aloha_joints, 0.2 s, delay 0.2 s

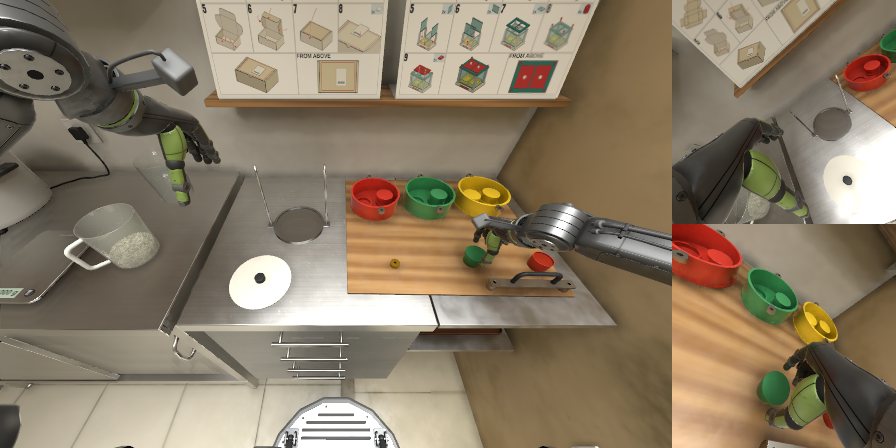R joints 103 76 -118 115 51 -55 67, 472 -371 64, 0 1 -100, 98 -22 0, 42, tips 15 8 124, 15 86 126, 6 43 74, -10 41 66, -21 39 59. L joints 96 56 -57 120 78 -103 57, 433 229 317, 0 0 -100, -100 0 0, 96, tips 15 12 123, 21 -106 124, 4 -106 125, -13 -107 122, -28 -104 102. Torso joints 441. Base. Head 0 46. Camera 103 -1 541, 70 0 -72, 0 -100 0
[1.675, 0.986, -1.002, 2.094, 1.365, -1.801, 1.001, 1.00, 0.015, 0.012, 0.123, 0.021, -0.106, 0.124, 0.004, -0.106, 0.125, -0.013, -0.107, 0.122, -0.028, -0.104, 0.102, 1.790, 1.330, -2.057, 2.005, 0.897, -0.952, 1.161, 0.44, 0.015, 0.008, 0.124, 0.015, 0.086, 0.126, 0.006, 0.043, 0.074, -0.010, 0.041, 0.066, -0.021, 0.039, 0.059, 0.441, 0.000, 0.000, 0.000, 0.000, 0.800]

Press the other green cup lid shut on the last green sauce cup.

[1.675, 0.985, -1.003, 2.093, 1.364, -1.800, 1.001, 1.00, 0.015, 0.012, 0.123, 0.021, -0.106, 0.124, 0.004, -0.106, 0.125, -0.013, -0.107, 0.122, -0.028, -0.104, 0.102, 1.775, 1.410, -2.050, 2.131, 0.836, -0.999, 1.202, 0.44, 0.015, 0.008, 0.125, 0.015, 0.086, 0.126, 0.006, 0.043, 0.074, -0.010, 0.041, 0.065, -0.021, 0.039, 0.060, 0.441, 0.000, 0.000, 0.000, 0.001, 0.800]
